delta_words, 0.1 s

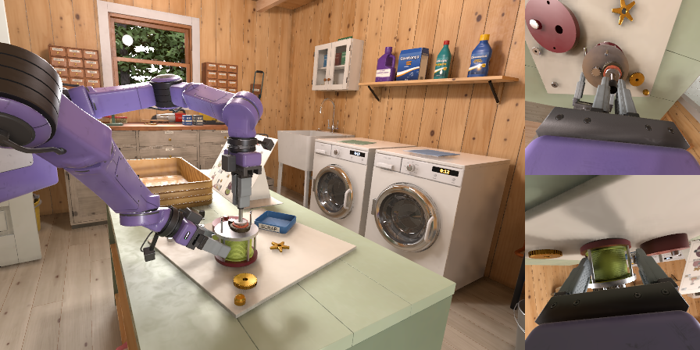R -102 342 681, 70 56 44, -53 0 85, 80. L -43 229 683, 0 100 0, 58 0 -81, 15. Base. Camera 394, 1 23 97, 100 -4 0

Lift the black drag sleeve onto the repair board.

R right 0 tipaway 0 close 9 L up 47 away 6 tipaway 0 close 15 B500500500
